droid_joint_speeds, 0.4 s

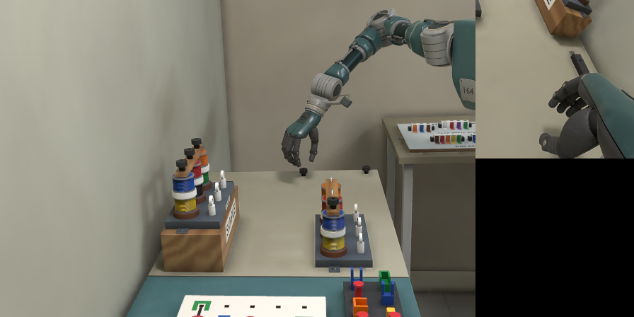R joints 74 106 -102 124 63 -29 21, 365 -382 78, 0 0 -100, 98 18 0, 39, tips 15 20 124, 22 74 126, 4 74 125, -12 74 121, -27 76 109. Torso joints 698. Base. Camera 1220 1091 620, -38 -87 -30, -91 42 -6

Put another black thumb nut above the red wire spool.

[-0.16, 0.15, -0.11, -0.44, 1.57, 0.30, -1.99, 0.58, 0.000, 0.000, 0.000, 0.000, 0.000, 0.000, 0.000, 0.000, 0.000, 0.000, 0.000, 0.000, 0.000, 0.000, 0.000, 0.000, 0.000, 0.000, 0.000]
